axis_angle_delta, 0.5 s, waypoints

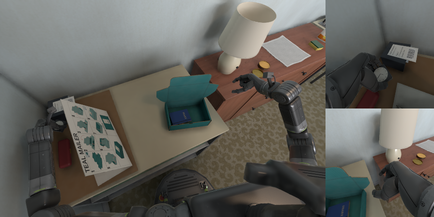R 507 -256 1041, 30 57 -77, 88 -47 0, 34, tips 15 13 124, 15 80 126, 6 44 74, -10 40 66, -22 39 59. L 525 667 904, 34 -18 -92, -50 -87 -2, 52, tips 16 -12 125, 21 -80 125, 4 -78 125, -12 -76 122, -27 -75 109. Base. Camera 121 223 1629, 48 -13 -87, -20 -98 4

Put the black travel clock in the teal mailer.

right position: 0.0 0.0 0.0; thumb: 0.0 -0.1 0.0; index: -0.1 0.0 -0.1; middle: 0.0 0.0 0.0; ring: 0.0 0.0 0.0; little: 0.1 0.0 0.0
left position: 0.1 -5.5 18.6; rotation: -0.19 -0.07 -0.98 24.2; gripper: 3.8; thumb: 0.1 -3.2 -0.7; index: 0.0 2.0 -0.4; middle: 0.0 1.0 -0.2; ring: 0.0 0.5 -0.1; little: 0.0 0.0 0.0
base: 0.0 0.0 0.0
